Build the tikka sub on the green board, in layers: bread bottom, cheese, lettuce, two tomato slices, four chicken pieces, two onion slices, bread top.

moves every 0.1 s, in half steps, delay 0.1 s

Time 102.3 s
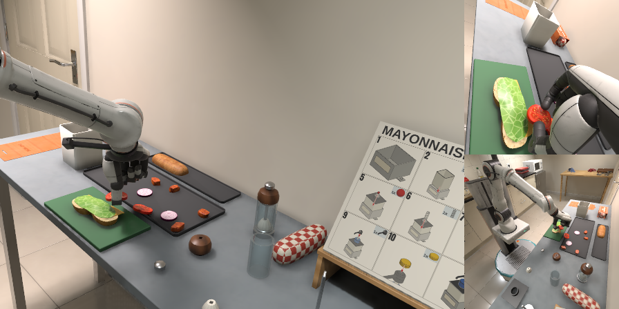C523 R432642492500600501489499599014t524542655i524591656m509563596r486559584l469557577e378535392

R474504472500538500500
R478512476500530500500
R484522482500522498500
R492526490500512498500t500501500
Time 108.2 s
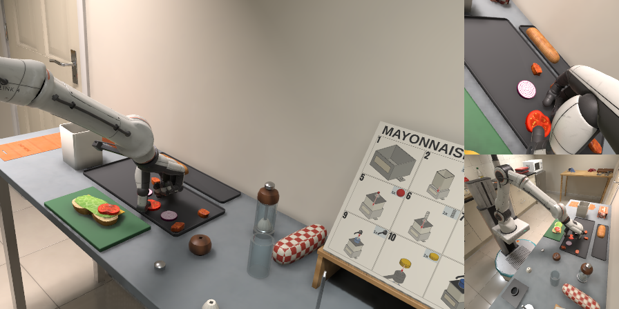C523 R453656512500600500537500593027t523533654i523600657m509561606r486557594l470556585e389542408

Rt500500502
hold
R498498498
R498492496500502498500
R498494490502510498500
R498496484502516500500
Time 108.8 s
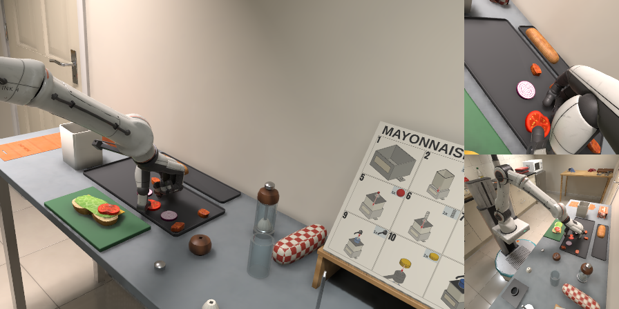C523 R453655512500600500538500592027t523533655i523600657m509561606r486557594l470556585e388542408

R498498484502516500500
R498502488502512498500
R498508494
R498514496
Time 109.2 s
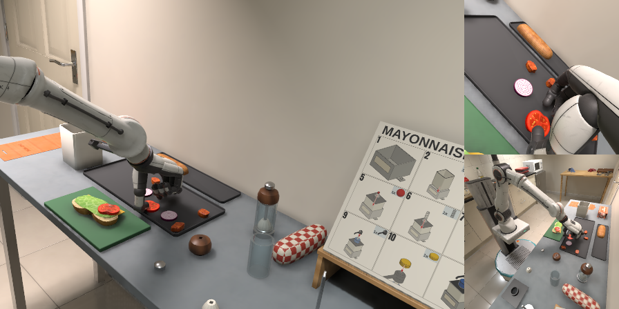C523 R453655509501600502548498588026t523533655i523600657m509561606r486557594l470556585e386540405

R500518496
R500520496t500498501
R498520498
R498518498t500497503
